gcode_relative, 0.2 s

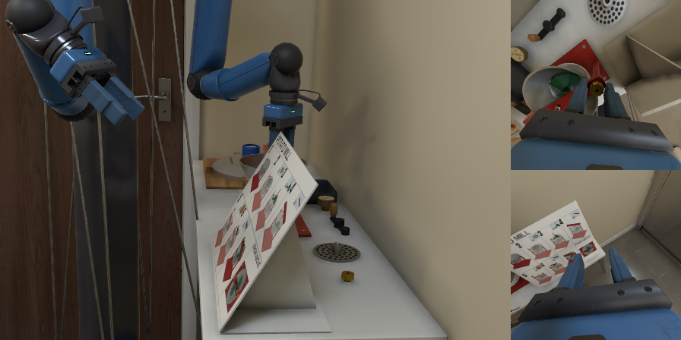R 411 -314 363, 70 33 -64, 42 -91 0, 47. L 321 185 199, 0 0 -100, 10 -99 0, 32. Base. Camera 1234 -899 537, -65 71 -26, 73 68 4

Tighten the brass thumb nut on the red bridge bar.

T2 G91 G1 X0.2 Y0.6 Z-0.5 A0.0 B0.1 C2.0 S38.4
